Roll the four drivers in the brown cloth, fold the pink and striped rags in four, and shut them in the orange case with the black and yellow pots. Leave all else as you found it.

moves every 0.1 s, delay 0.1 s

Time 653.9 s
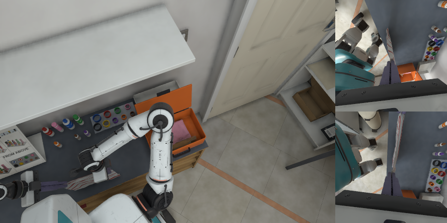C567 R432764283500600500469500595002e495669313 L385764268555582517472498596002e327697185

R498513510 L496513509
R496512514 L495511514
R495511517 L495511517
R495510520 L494510519
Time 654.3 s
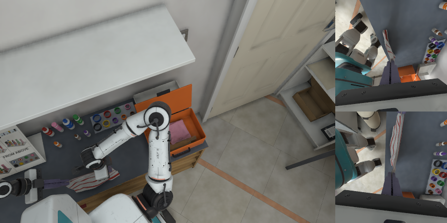C567 R431771287500600500469500595002e493672316 L384770272555582517472498596002e327700190

R494509521e502515511 L494509520
R494508520e502516511 L494509520e504503518
R494508519 L494509520e504503516
R495508519e501512508 L493508519501500501500e504505515
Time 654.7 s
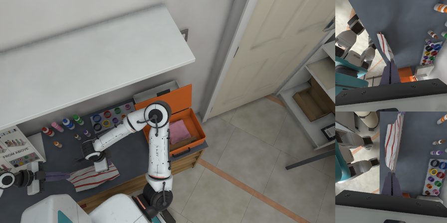C567 R428775295500600500469501595002e493678320 L382775281555582517472499596002e328702198

R495508518502501501500e502516510 L494507518502500501500e504506514
R495507518 L494507518e504505514
R495506519 L494507518
R495507519501500500500 L494508518501500500500
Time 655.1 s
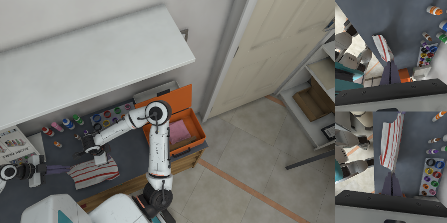C567 R425778303500600501470499595002e493684324 L379778289555582518473497596002e330705204

R495507519502500500500e500511506 L494507519502500501500
R495507518e501516508 L494507518
R495507518501500501500 L495508518501499501500
R495509518502500501500 L494509518502499501500
